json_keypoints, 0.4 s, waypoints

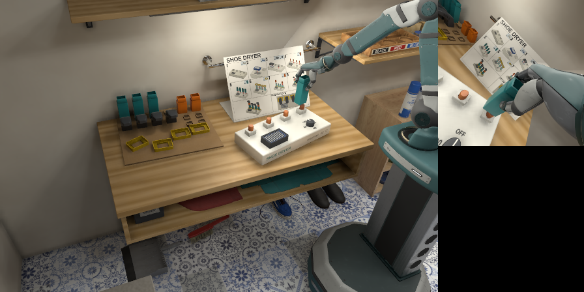R 232 -478 1003, 9 -10 -99, 23 -97 12, 30, tips 15 25 124, 24 70 125, 7 70 125. Base. Camera 1089 669 1751, -29 -73 -62, -93 36 1
{"arm": {"points": [221.1, -466.5, 1121.5, 226.4, -454.3, 999.7, 237.9, -502.7, 1005.6], "thumb": [15.5, 25.1, 124.0], "index": [24.2, 70.1, 125.2], "middle": [6.9, 70.4, 124.8]}, "base": [0.0, 0.0, 0.000]}

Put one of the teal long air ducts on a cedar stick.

{"arm": {"points": [210.5, -467.7, 1099.3, 215.8, -461.7, 978.3, 223.6, -495.7, 982.0], "thumb": [18.2, 53.9, 114.6], "index": [22.3, 54.4, 121.1], "middle": [6.1, 57.5, 120.4]}, "base": [-0.2, 0.0, 0.000]}
